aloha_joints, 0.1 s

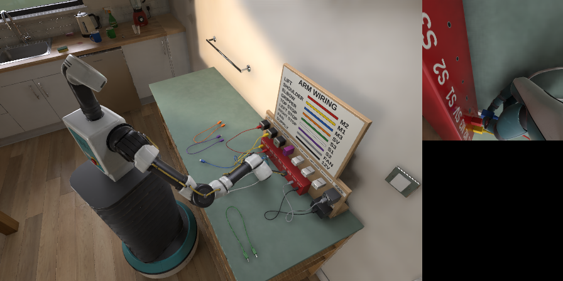R joints 14 49 75 81 -57 134, 548 -498 43, 89 44 -10, -11 -2 -99, 1, tips 17 35 124, 16 57 126, 7 45 63, -10 44 55, -22 42 50. Torso joints 350. Base. Camera -226 -812 1039, 51 47 -72, 62 -78 -6
[0.246, 0.856, 1.305, 1.409, -0.992, 2.334, 0.01, 0.017, 0.035, 0.124, 0.016, 0.057, 0.126, 0.007, 0.045, 0.063, -0.010, 0.044, 0.055, -0.022, 0.042, 0.050, 0.350, 0.000, 0.000, 0.000]

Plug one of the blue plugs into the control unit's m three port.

[0.325, 0.823, 1.227, 1.382, -1.045, 2.279, 0.00, 0.018, 0.049, 0.119, 0.018, 0.042, 0.120, 0.007, 0.045, 0.063, -0.011, 0.044, 0.055, -0.021, 0.042, 0.051, 0.350, 0.000, 0.000, 0.000]
